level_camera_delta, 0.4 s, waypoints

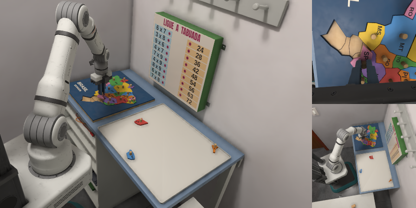R -223 756 1168, 0 100 0, 64 0 77, 10. Camera 1580, 6 57 82, 99 -10 0

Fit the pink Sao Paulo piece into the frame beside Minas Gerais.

R499522500500500500490
